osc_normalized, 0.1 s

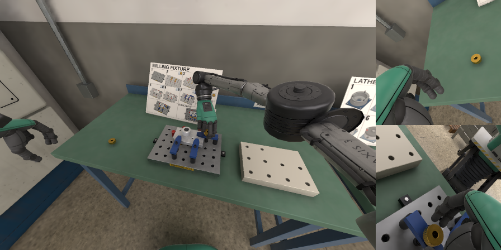R 523 -102 91, -1 1 -100, -99 -14 0, 38, tips 15 20 124, 24 73 126, 6 73 126, -10 40 66, -21 39 60. L 378 421 171, 0 0 -100, -98 -18 0, 50, tips 15 -15 125, 23 -79 126, 6 -79 125, -10 -40 66, -21 -39 60. Base. Head -2 35. Camera 131 -2 472, 75 -2 -66, -3 -100 0

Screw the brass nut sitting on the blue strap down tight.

[0.001, 0.002, -0.001, -0.001, 0.000, 0.041, 0.22, 0.000, 0.000, 0.000, 0.000, 0.000, 0.000, 0.000, 0.000, 0.000, 0.000, 0.000, 0.000, 0.000, 0.000, 0.000, 0.000, 0.000, 0.000, 0.000, 0.000, 0.000, -0.03, 0.000, 0.000, 0.000, 0.000, 0.000, 0.000, 0.000, 0.000, 0.000, 0.000, 0.000, 0.000, 0.000, 0.000, 0.000, 0.000, 0.000, 0.000, 0.000, 0.000]
